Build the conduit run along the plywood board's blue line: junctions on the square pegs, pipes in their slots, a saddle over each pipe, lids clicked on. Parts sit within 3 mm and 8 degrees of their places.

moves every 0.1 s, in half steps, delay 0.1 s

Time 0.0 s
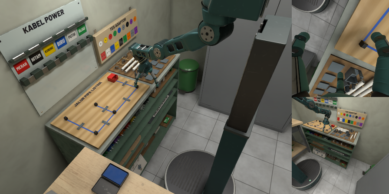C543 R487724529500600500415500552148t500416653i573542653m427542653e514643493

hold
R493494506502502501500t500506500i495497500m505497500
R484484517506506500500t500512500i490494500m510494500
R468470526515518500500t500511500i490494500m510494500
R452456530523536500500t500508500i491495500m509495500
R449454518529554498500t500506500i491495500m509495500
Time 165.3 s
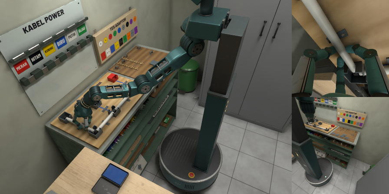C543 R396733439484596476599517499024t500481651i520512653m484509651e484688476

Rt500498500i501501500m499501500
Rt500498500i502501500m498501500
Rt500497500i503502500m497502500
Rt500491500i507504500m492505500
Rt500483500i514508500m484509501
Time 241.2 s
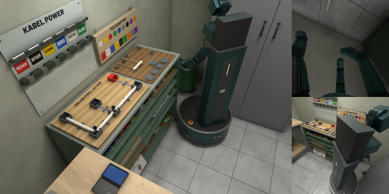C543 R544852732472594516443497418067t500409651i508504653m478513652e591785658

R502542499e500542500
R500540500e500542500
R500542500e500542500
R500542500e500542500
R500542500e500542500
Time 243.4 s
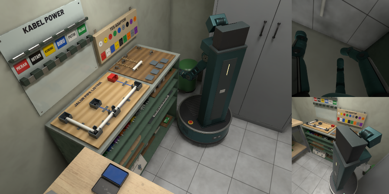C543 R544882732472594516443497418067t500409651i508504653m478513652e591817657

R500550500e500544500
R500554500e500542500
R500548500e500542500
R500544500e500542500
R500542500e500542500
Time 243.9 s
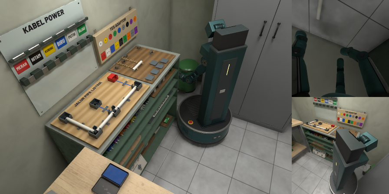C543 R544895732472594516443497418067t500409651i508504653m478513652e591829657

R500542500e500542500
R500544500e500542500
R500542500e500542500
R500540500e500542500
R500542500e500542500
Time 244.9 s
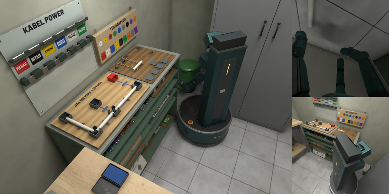C543 R544917732472594516443497418067t500409651i508504653m478513652e591851657

R500542500e500542500
R500540500e500542500
R500536500e502542499
R500526500e501542498
R500516500e501528498
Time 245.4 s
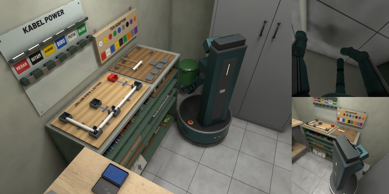C543 R544928732472594516443497418067t500409651i508504653m478513652e591862657

hold
R500500500
hold
hold
R506502507501500504500
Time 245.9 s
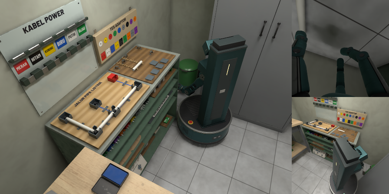C543 R544930732472594516443497418067t500409651i508504653m478513652e591866657

R514506513503500510500
R522512521504502515500
R528518527503502518500
R532526533503500518500
R534532532504500515500
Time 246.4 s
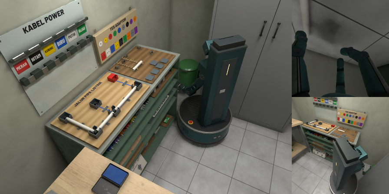C543 R548932736463591518443493418066t500409651i508504653m478513652e596867657

R531534531503500510500
R526532526502502506500
R518524520
R512518513
R508508506
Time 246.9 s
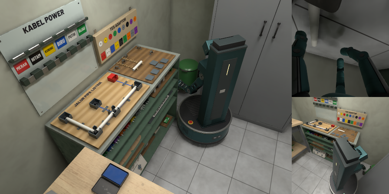C543 R555940744455587520443490418066t500409651i508504653m478513652e599866662

R502504501500500500500
R500500500
hold
R500500500
R501506504
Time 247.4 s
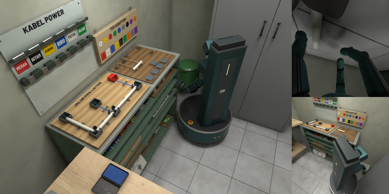C543 R556941744455587520443490418066t500409651i508504653m478513652e599865663

R502510506
R502518506
R502522506
R501524504
R500522500
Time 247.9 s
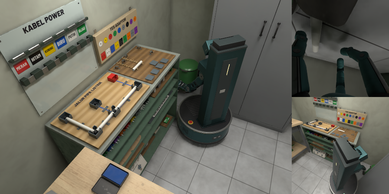C543 R556945746455587520443490418066t500409651i508504653m478513652e598863666

R501518498
R499512498
R500506500
hold
hold
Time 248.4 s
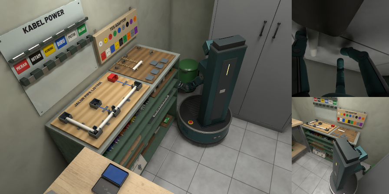C543 R556949746455587520443490418066t500409651i508504653m478513652e596861670

hold
R499500498t500512501i517510500m498501500
R499500496t500517501
R498502492t500516500
R496500493t500514500i506503500
R496500493499498498500t500514500
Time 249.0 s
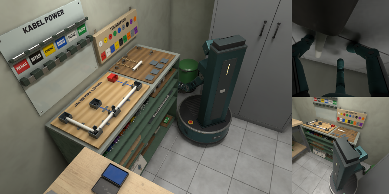C543 R556949745455587520443490418068t500428652i523513653m476514652e596861669

R495500491t500516500
R495500491499498496500t500517500
R495500491497500497500t500514500
R496500493497500497500t500512500
R495500491498498494500t500512500
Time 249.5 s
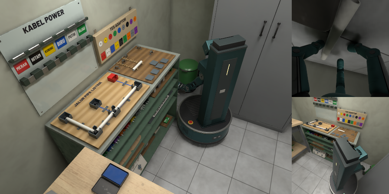C543 R554949742457588518444490418052t500452653i524514653m476514652e596862667

R495500491498498494500t500512500
R495500489498498494500t500512500
R495500489496498495500t500501499i498499499m501499499
R495500489496498495500t500503499i494496498m506497498
R493500491496498495500t500505500i501500500m499500500
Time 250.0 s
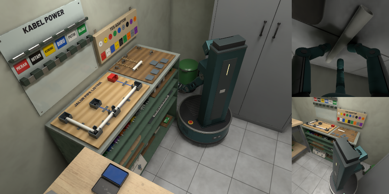C543 R553949740461591516445491417042t500466652i523513652m477513652e594863666

R493502490498498494500t500504501i502501501
R493500491498500494500t500504500
R495500489496500493500t500501500
R495500489496498493500t500502500
R495500489498498494500
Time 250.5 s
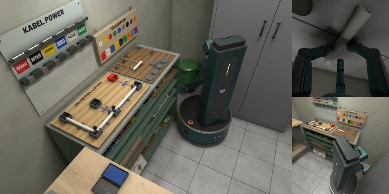C543 R552949737466593514445492417039t500471652i524514653m476514652e592862666

R495500491498498494500
R495500491496498495500
R493500490496498495500
R493502490498498494500
R495500489498500492500
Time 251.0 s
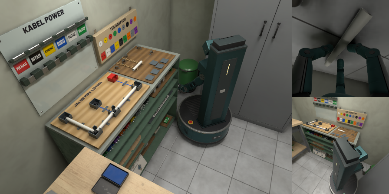C543 R550949734471595510446493416038t500472653i524514653m476514652e590862665

R495500491498500494500
R493500491496498495500
R495500489496498495500
R493500490498498494500
R495502489498498494500
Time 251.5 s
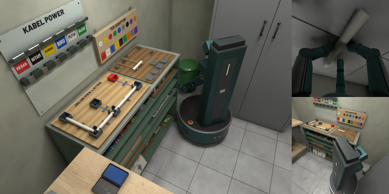C543 R549949731477597508447494416038t500472653i524514653m476514652e588860665

R493500491498500494500
R495500489496500495500
R495500489496498495500
R495500489
R493500491499500496500
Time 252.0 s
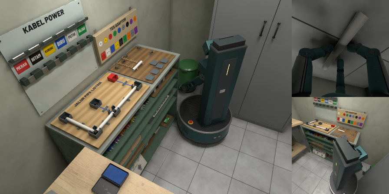C543 R548950728482598506448495415038t500472653i524514653m476514652e585859665

R495500489498500494500
R493498491
R495500489499498496500
R495502489499498496500
R495500489
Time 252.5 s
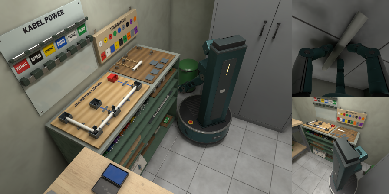C543 R546950726485599505448496415038t500472653i524514653m476514652e583859665

R495500491498500499500
R495500489497500497500
R495500489
R495500489
R495500489
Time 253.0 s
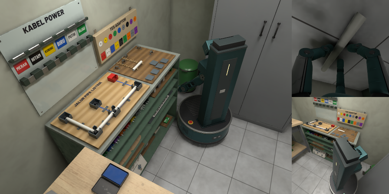C543 R545950723487599504448496415038t500472653i524514653m476514652e582858664

R495500489
R495500491
R495500491
R497500490
R497500490
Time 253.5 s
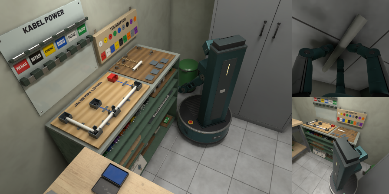C543 R544950720487599504448496415038t500472653i524514653m476514652e582860662

R495500491
R496500493
R496500495
R496500495
R498500494
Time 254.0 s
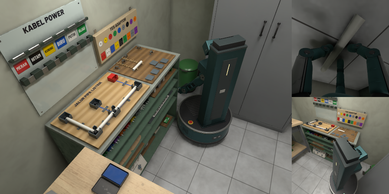C543 R543950718487599504448496415038t500472653i524514653m476514652e583861660

R499500496
hold
hold
hold
hold
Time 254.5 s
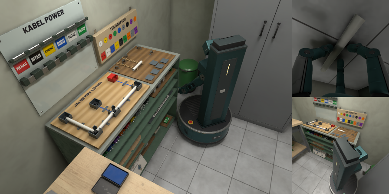C543 R543950717487599504448496415038t500472653i524514653m476514652e583861659

hold
R506502498498500492500
R511502495496500485500
R515500494495500483500
R517502493496500485500
R514502492497500490500
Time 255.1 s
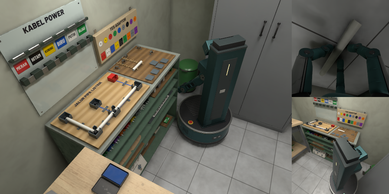C543 R545950716496600501448499415038t500472653i524514653m476514652e579858662

R510502493
R507502496
hold
hold
hold
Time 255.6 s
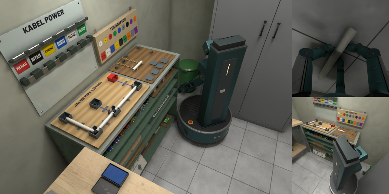C543 R548951715500600500448500415038t500472653i524514653m476514652e579858661

Rt500505500i495497500m503498501
hold
Rt500505500i495497500m504498500
Rt500505500i496497500m505497500
Rt500502499i497498499m503498499
Rt500505497i494496496m506497497
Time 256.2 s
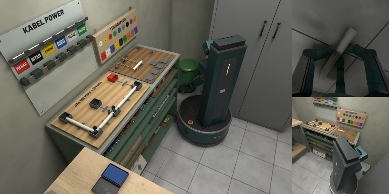C543 R548951715500600500448500415028t500477653i519511653m480511653e579858661

Rt500508496i491495495m508495495
Rm507496497
Rt500509497i494496498
Rt500508497i495497498m504497498
Ri495496498m504497498
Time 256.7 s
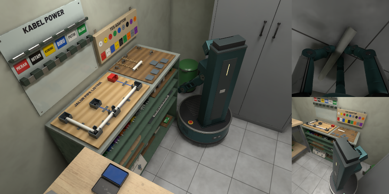C543 R548951715500600500448500415024t500477653i516509651m483510651e579858661

Ri496496498m504497498
Ri496496498m503497499
R500496500i496496498m503496499e498494501
R500490500i496495498m503496499e498486501
R500478500t500509497i496495498m503496498e498476501
R500466500i496495498m503496498e498466501
R502456499i497495498m503495498e501460498
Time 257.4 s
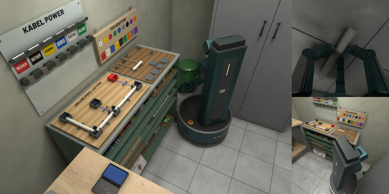C543 R548948715500600500448500415024t500477653i516509651m483510652e579856661

R502448499i497494498m503495498e505460495
R502444499i497494498m502495498e506462492
R500446500t500509496i497494498m502495498e503460495
R500450500i497494498m502495498e501458498
R500454500i497494498m502495498e500456500
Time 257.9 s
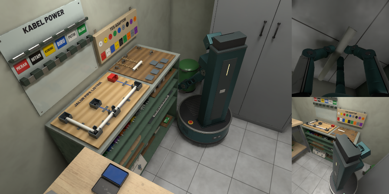C543 R548935715500600500448500415024t500477653i516509651m483510651e581845660

R500456500i497494498m502495498e498454501
R500456500i498494498m502495499e496454501
R500456500i498494498m501495499e496454501
R500454500i498494498m501495499e498456501
R500456500i498494498m501495498e498456501
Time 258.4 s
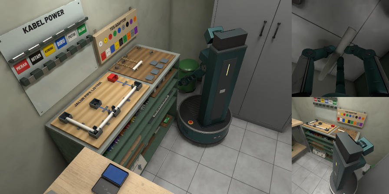C543 R548922715500600500448500415024t500477652i516509651m483510652e581833660

R499456498i498494498m501495498e498456501
R500456500i498494498m501495498e498454501
R500454500i498494498m501495499e498454501
R500454500t500509496i498494498m501495499e498454501
R500456500i498494498m501495499e497452503
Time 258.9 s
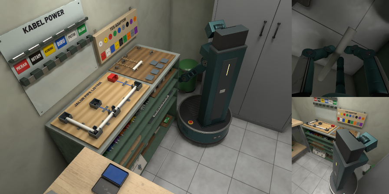C543 R548910715500600500448500415024t500477652i516509651m483510651e580821660

R500466500i498494498m501495499e490446509
R500476500i498494498m501495499e490456509
R500488500i498494498m501495499
Ri498494498m501495499
Ri498494498m501495499
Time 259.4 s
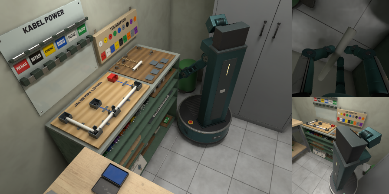C543 R548903715500600500448500415024t500477652i516509651m483510651e579810661

Ri498494498m501495499
Ri498494498m501495499
Ri498494498m501494498
R500496500i498494498m501494498
R500492500i498494498m501495499e497488503
R498486501i498494498m501495499e495480504
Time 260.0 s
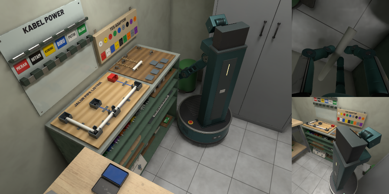C543 R548902715500600500448500415024t500477652i516509651m483510651e580811661

R499478502i498494498m501495499e497474503
R502472499i498494498m501495499e500474500
R500464500i498494498m501495499e500466500
R500460500i498494499m501494499e498460501
R500454500i498494499m501494499e501460498
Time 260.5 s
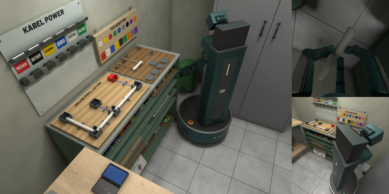C543 R548896715500600500448500415024t500477652i516509651m483510651e579804661

R500448500i498494498m501494498e505462495
R501444498i498494498m501495499e508466492
R500448500i498494498m501495499e505460495
R500456500i498494498m501495499e498456501
R500456500i498494498m501494498e498456501
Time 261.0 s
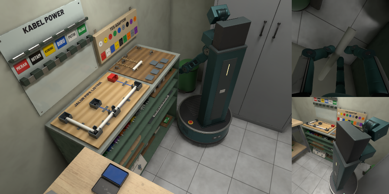C543 R548883715500600500448500415024t500477652i516509651m483510651e581793660

R500456500i498494498m501494498e498456501
R500456500i498494498m501495498e498456501
R500456500i498494498m501495499e498456501
R500454500i498494498m501495499e500456500
R500454500i498494498m501495499e500456500
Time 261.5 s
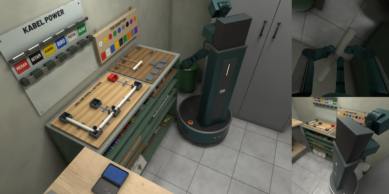C543 R548871715500600500448500415024t500477652i516509651m483510651e580781660

R500456500i498494498m501495499e498454501
R500456500i498494498m501495499e498454501
R500454500i498494498m501495499e500456500
R500456500i498494498m501494499e498456501
R500456500i498494498m501494498e500456500
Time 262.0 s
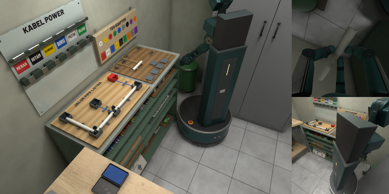C543 R548859715500600500448500415024t500477652i516509651m483510651e580769660

R500456500i498494498m501494498e498456501
R500454500i498494499m501495499e500456500
R500456500i498494498m501495499e498454501
R500456500i498494498m501495499e500456500
R500456500i498494498m501495499e498456501
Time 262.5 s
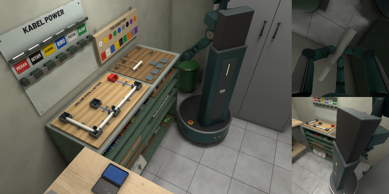C543 R548847715500600500448500415024t500477652i516509652m483510651e580757660

R500456500i498494498m501495499e500456500
R500454500i498494498m501494499e500458500
R500456500i498494498m501494498e498456501
R502458499i498494498m501494498e498454501
R500454500i498494498m501495498e500456500
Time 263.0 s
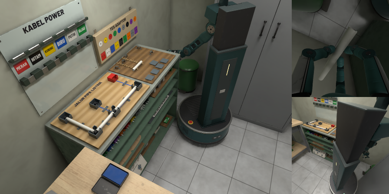C543 R548835715500600500448500415024t500477652i516509651m483510651e580746660

R500454500i498494498m501495499e500458500
R500456500i498494498m501495499e498456501
R500456500i498494498m501495499e498456501
R500456500i498494498m501495499e500456500
R500456500i498494498m501495499e498456501
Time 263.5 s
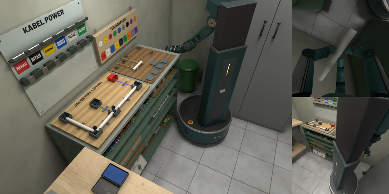C543 R548823715500600500448500415024t500477652i516509651m483510651e580734660

R500456500i498494498m501495499e498456501
R500456500i498494498m501495499e498456501
R500456500i498494499m501494499e500456500
R500456500i498494499m501494499e498456501
R500460500i498494498m501494498e497454503
